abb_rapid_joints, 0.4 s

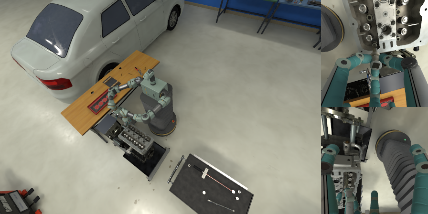R joints 77 45 -65 103 144 -136 -57, 468 -237 1025, -13 8 -99, -96 24 14, 142, tips 0 -82 147, 71 41 147, -71 41 147. L joints 94 -1 -96 82 114 -100 -45, 521 -91 1000, 19 1 -98, 92 35 19, 16, tips 0 18 145, 13 -7 144, -14 -6 145. Torso joints 412. Base. Camera 743 726 2515, -36 -34 -87, -57 82 -9
T_ROB_R: MoveAbsJ [76.8,44.9,-65.4,102.6,143.9,-136.1,-57.1], vmax, fine, tool0;
T_ROB_R: g_MoveTo 142.1;
T_ROB_R: Set_thumb [0.0,-82.0,146.7];
T_ROB_R: Set_index [71.0,40.7,146.9];
T_ROB_R: Set_middle [-71.3,41.2,146.8];
T_ROB_L: MoveAbsJ [94.2,-1.0,-96.2,82.1,114.5,-100.4,-44.8], vmax, fine, tool0;
T_ROB_L: g_MoveTo 16.2;
T_ROB_L: Set_thumb [0.0,18.4,145.4];
T_ROB_L: Set_index [13.0,-7.1,144.3];
T_ROB_L: Set_middle [-13.8,-6.1,145.3];
Set_torso [411.8];
Set_base [0.0,0.0,0.0];

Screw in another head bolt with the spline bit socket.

T_ROB_R: Set_index [70.5,40.6,146.9];
T_ROB_R: Set_middle [-70.8,40.9,146.8];
T_ROB_L: MoveAbsJ [93.2,-0.8,-96.6,82.8,112.6,-99.6,-44.4], vmax, fine, tool0;
T_ROB_L: g_MoveTo 1.1;
T_ROB_L: Set_thumb [0.0,-7.8,129.4];
T_ROB_L: Set_index [-9.0,10.9,126.3];
T_ROB_L: Set_middle [8.1,13.1,127.3];
Set_base [0.0,-0.1,0.0];
